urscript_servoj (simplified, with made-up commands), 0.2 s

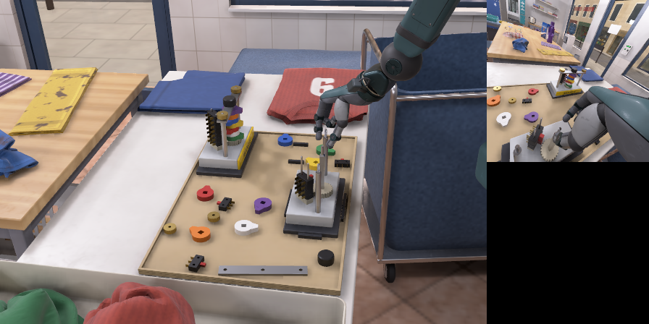R joints 63 12 144 -18 34, 279 -370 186, 37 0 -93, 0 -100 0, 15, tips 15 23 124, 15 62 125, 6 43 75. Torso joints 695. Base. Camera 932 547 805, -38 -77 -52, -88 48 -5
servoj([1.1082, 0.2140, 2.5089, -0.3178, 0.5892])
rq_move(215)
set_thumb([0.015, 0.023, 0.124])
set_index([0.015, 0.062, 0.125])
set_middle([0.006, 0.043, 0.075])
set_torso([0.695])
set_base([0.000, 0.000, 0.0000])

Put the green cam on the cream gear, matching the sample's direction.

servoj([1.1042, 0.2144, 2.5078, -0.3160, 0.5923])
rq_move(230)
set_thumb([0.015, 0.028, 0.124])
set_index([0.016, 0.058, 0.125])
set_middle([0.006, 0.044, 0.074])
set_base([0.000, 0.000, -0.0001])
